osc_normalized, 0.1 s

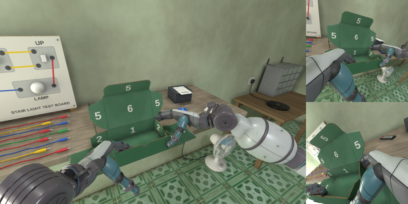R 880 -91 860, 0 89 -46, 100 0 0, 119, tips 17 -15 149, 31 133 148, 8 133 154. L 768 79 861, -5 -69 -72, -99 15 -8, 119, tips 21 13 152, 31 -127 154, 6 -130 154. Base. Camera 454 161 1250, 79 -40 -46, -44 -90 2

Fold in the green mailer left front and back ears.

[0.000, 0.000, 0.000, 0.000, 0.000, 0.000, -0.91, 0.000, 0.000, 0.000, 0.000, 0.000, 0.000, 0.000, 0.000, 0.000, 0.000, 0.000, 0.000, 0.000, 0.000, 0.000, -0.98, 0.000, 0.000, 0.000, -0.001, 0.011, 0.002, 0.000, 0.000, 0.000, 0.000, 0.000, 0.000]
